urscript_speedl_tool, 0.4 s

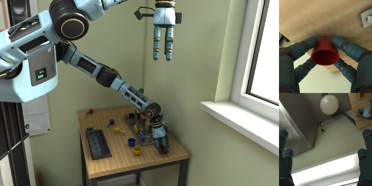R 74 81 669, 0 100 0, 7 0 100, 112, tips 19 -66 131, 19 66 131, -19 66 131, -19 -66 131. L 153 617 964, 32 95 -6, 20 0 98, 21, tips 19 18 130, 19 -19 131, -19 -20 130, -19 19 130. Base. Camera 642, 1 31 95, 100 -4 0

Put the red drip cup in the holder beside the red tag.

speedl(in_tool([0.000, 0.000, 0.000, 0.00, 0.00, 0.00]), a=5) # right
rq_move(0) # right
set_thumb([0.000, 0.000, 0.000]) # right
set_index([0.000, 0.000, 0.000]) # right
set_middle([0.000, 0.000, 0.000]) # right
set_ring([0.000, 0.000, 0.000]) # right
speedl(in_tool([-0.010, 0.009, -0.105, -0.02, 0.00, -0.06]), a=5) # left
rq_move(241) # left
set_thumb([0.000, 0.000, 0.000]) # left
set_index([0.000, 0.000, 0.000]) # left
set_middle([0.000, 0.000, 0.000]) # left
set_ring([0.000, 0.000, 0.000]) # left
set_base([0.000, 0.000, 0.000])
